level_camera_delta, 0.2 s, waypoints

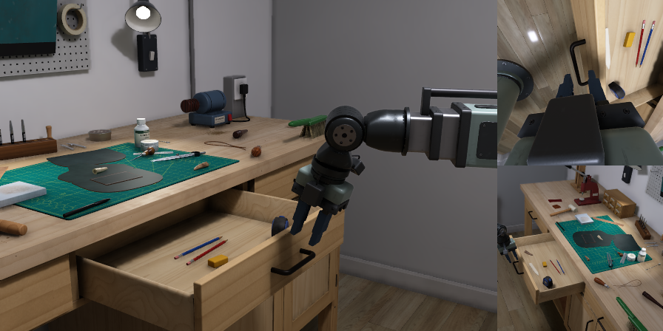R 108 386 1005, -26 95 19, -78 -32 53, 31. Camera 497, 0 25 97, 100 0 0

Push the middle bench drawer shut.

R520538487498501497500
